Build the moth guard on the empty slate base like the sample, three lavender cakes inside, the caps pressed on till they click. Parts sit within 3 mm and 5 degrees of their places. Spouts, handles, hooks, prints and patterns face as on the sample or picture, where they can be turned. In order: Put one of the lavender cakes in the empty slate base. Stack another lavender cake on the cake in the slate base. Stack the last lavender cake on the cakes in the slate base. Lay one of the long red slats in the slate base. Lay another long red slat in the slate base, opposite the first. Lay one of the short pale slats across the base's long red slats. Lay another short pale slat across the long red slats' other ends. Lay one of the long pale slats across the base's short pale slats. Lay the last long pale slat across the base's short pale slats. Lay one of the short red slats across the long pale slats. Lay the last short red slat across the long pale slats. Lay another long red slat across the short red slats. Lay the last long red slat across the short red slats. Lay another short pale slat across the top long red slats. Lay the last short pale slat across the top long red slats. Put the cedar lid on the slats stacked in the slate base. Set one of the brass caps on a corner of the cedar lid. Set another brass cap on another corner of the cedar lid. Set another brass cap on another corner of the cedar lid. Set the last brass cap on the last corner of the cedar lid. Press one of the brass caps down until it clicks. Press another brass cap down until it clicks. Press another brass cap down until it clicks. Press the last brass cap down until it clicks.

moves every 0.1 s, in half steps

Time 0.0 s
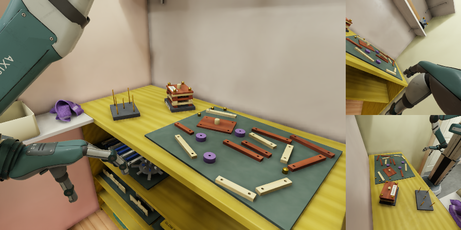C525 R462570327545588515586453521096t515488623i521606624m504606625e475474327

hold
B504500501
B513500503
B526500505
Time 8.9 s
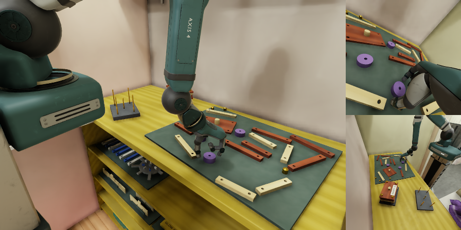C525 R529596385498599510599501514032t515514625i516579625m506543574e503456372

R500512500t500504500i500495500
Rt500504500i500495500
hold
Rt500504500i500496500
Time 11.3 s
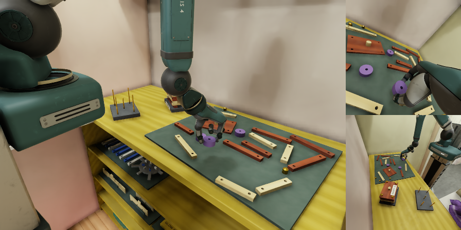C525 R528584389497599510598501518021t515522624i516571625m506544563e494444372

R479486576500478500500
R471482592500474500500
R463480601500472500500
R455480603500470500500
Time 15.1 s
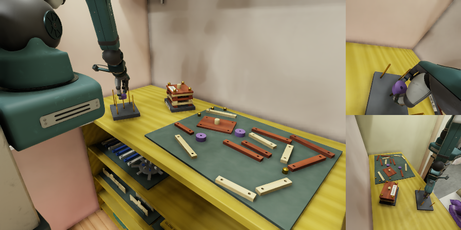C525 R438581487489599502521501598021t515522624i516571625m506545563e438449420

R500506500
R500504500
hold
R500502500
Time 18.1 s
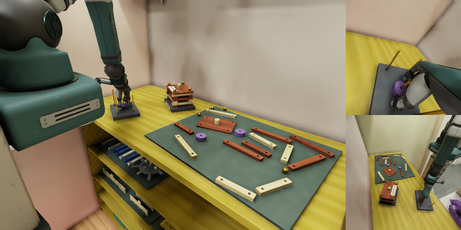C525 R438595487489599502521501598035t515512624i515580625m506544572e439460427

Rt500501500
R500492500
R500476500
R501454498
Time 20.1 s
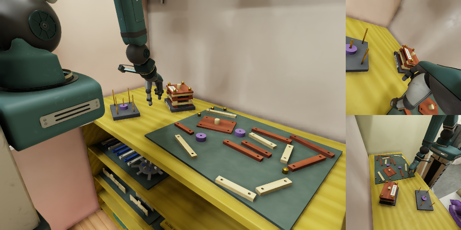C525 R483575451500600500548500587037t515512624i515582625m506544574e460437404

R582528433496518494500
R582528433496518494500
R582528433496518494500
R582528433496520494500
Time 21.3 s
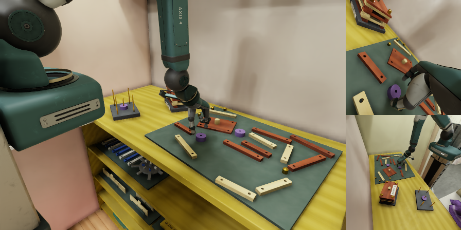C525 R525590418507599492574500567037t515511624i515582625m506544574e490450392

R507500492500502500500
R503500497
hold
hold
hold
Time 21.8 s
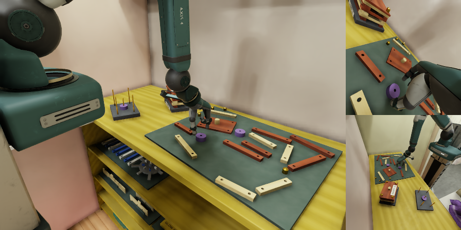C525 R526590417506599492575500567037t515511624i515582625m506544574e491451391

R500510500
R500520500
R500528500
R500530500t500505500i500495500
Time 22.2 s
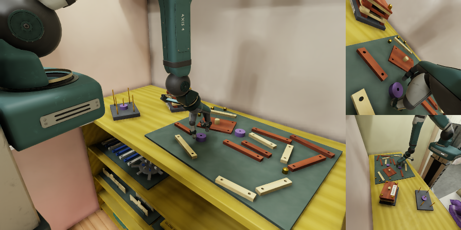C525 R526595417506599492575500567037t515512624i515582625m506544574e493454392

R500524500
R500516500t500505500i500495500
R500508500t500504500i500495500
Rt500504500i500496500
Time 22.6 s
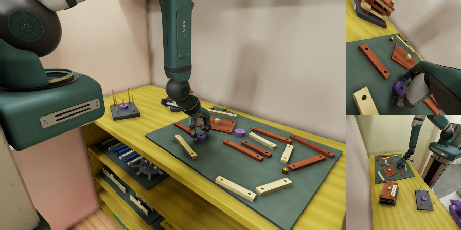C525 R526598417506599492575500567028t515517624i515576625m506544574e495457393

Ri500496500
Rt500504500i500496500
Rt500504500i500496500
Rt500504500i500496500
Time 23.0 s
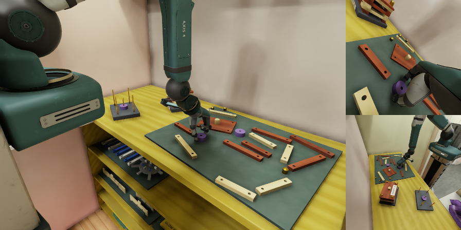C525 R526598417506599492575500567021t516522624i516571625m506544574e495457393

Rt500504500i500496500
Rt500501500i500499500
Rt500504499i500496499m500500499
Rt500508498i501492498m500500497
hold
R500486500t500509498i500492498m500500497
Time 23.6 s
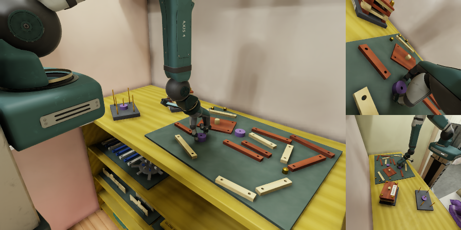C525 R526598417506599492575500567019t515523624i516570625m506544572e495457393

R500470500m500500497
R501452498i501492499m500500497
R501442498m500500497
R500450500
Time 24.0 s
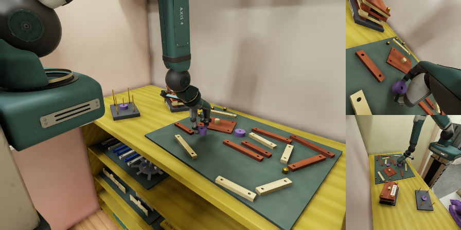C525 R526589417507599492575500566019t515524624i515570625m506544568e490449390

R498468499t501507499m500500497
R500486500
hold
R500500500m500500497
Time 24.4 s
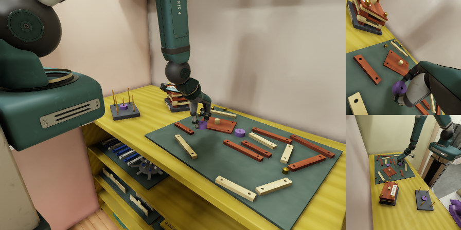C525 R526585417507599492575500567019t515523624i516569626m506544565e488446389

hold
hold
R491498505500496500500
R481494516500494500500
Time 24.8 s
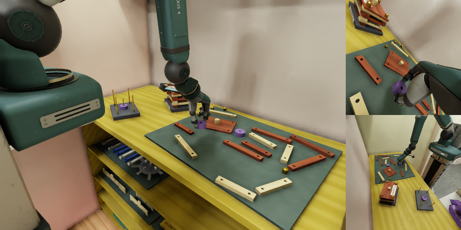C525 R525584418507599492574500568019t515523624i516569626m506544563e487445389

R462488532500488500500
R443482547500482500500
R430476558500476500500
R421474566500474500500
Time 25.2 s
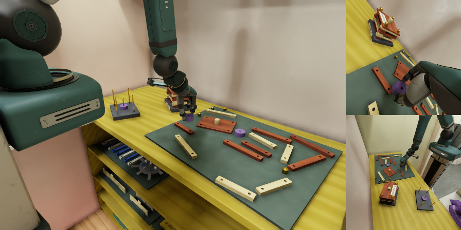C525 R512580428508599493563500577019t515523624i516569626m506544563e480442393

R417474569500472500500
R415474570502472501500
R414474572502472501500
R414474572502472501500
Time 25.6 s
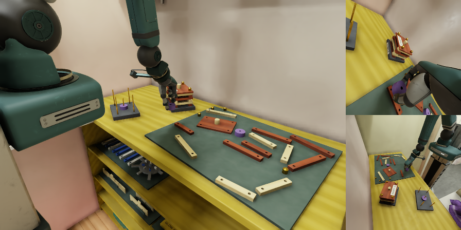C525 R495575442510599495546500589019t515523624i516569626m506544563e468437398

R414474572499472502500
R414474572499472502500
R412474571502472501500
R412474571502474501500
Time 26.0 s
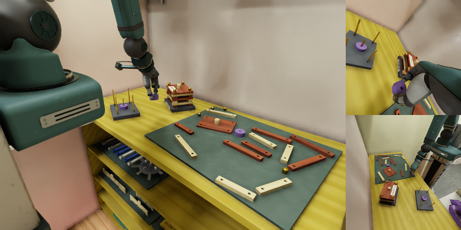C525 R479570454511599497530500596019t515523624i516569626m506544563e456434401

R412478571502474501500
R412482571500476500500
R411490573499476502500
R411498573500476500500
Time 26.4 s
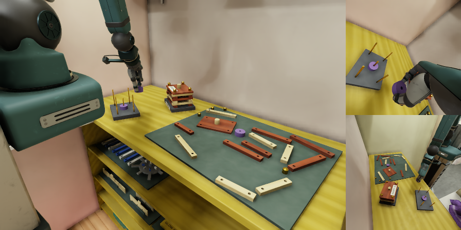C525 R461566468511599498511501599019t516523624i516569626m506544563e447433404

R410504570502478501500
R413510569502480501500
R420518563502482501500
R430528552500484500500
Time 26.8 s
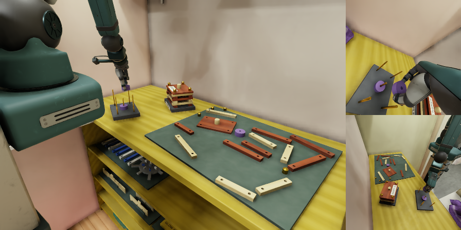C525 R442569484511599501494500600019t516523624i516569626m506544563e439438411

R455540532500490500500
R480548514
R494540504
R497524501
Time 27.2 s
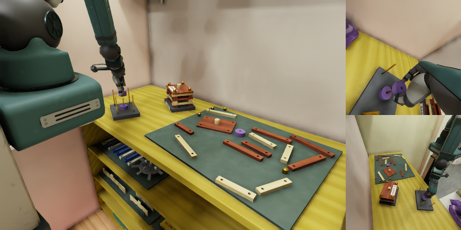C525 R438578487511599501491500600019t516523624i516569626m506544563e437446418

R498512499
hold
hold
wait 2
R500502500
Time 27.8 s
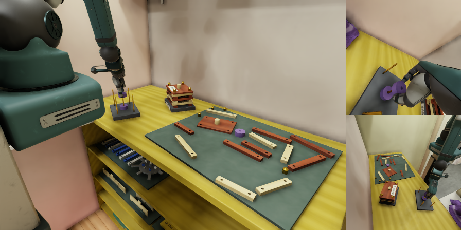C525 R438579487511599501491500600019t516523624i516569626m506544563e437447419

R500506500
R500510500
R499512502
R500512500
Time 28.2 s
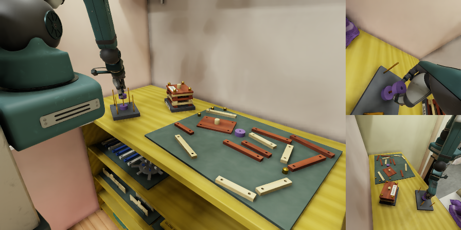C525 R437581487510599501491500600019t516523624i516569626m506544563e437448420

R500510500
R500506500
R500504500
hold
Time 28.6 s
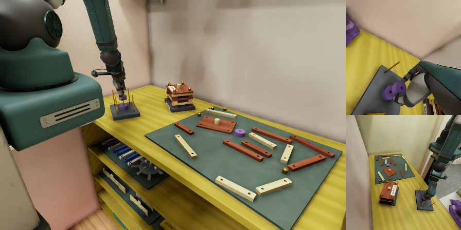C525 R438582487510599501491500600019t516523624i516569626m506544563e437449421

R501502498
hold
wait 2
R500510500
R500520500
